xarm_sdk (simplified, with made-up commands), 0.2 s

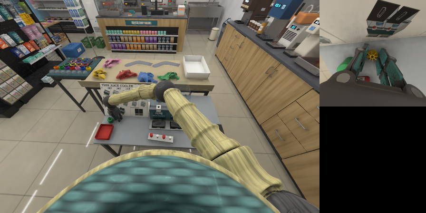R 659 397 18, 0 0 -100, -41 -91 0, 31. Base. Head 1 50. Camera 127 2 843, 64 2 -77, 3 -100 0
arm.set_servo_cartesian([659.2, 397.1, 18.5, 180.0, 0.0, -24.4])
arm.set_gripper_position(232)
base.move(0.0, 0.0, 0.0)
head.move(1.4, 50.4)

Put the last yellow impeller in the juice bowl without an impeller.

arm.set_servo_cartesian([659.2, 397.2, 18.9, 180.0, 0.0, -24.3])
arm.set_gripper_position(120)
